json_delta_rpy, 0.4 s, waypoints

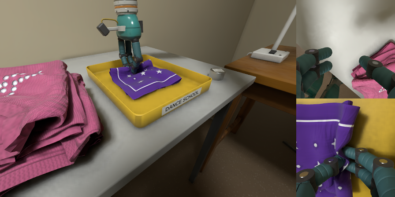R 514 -248 25, -5 0 -100, 100 1 -5, 0, tips 0 -8 145, 12 4 147, -12 4 147. L 386 233 207, 10 0 -100, 71 -70 7, 40, tips 0 29 146, 12 -28 147, -12 -28 147. Base. Head -37 34. Camera 172 -53 174, 66 -50 -57, -60 -80 0

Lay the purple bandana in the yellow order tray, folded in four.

{"right": {"position": {"x": -4.0, "y": 0.5, "z": -0.6}, "rotation": {"roll": 0.3, "pitch": 0.4, "yaw": 0.0}, "thumb": {"thumb_x": 0.0, "thumb_y": 31.1, "thumb_z": -20.2}, "index": {"index_x": 0.0, "index_y": -24.2, "index_z": -14.3}, "middle": {"middle_x": 0.0, "middle_y": -24.6, "middle_z": -14.7}}, "left": {"position": {"x": 0.1, "y": -0.1, "z": 0.0}, "thumb": {"thumb_x": 0.0, "thumb_y": 0.3, "thumb_z": 0.1}, "index": {"index_x": 0.0, "index_y": 0.5, "index_z": -0.1}, "middle": {"middle_x": 0.0, "middle_y": -0.1, "middle_z": 0.0}}, "base": {"forward": 0.0, "left": 0.3, "turn_left": 0.0}}
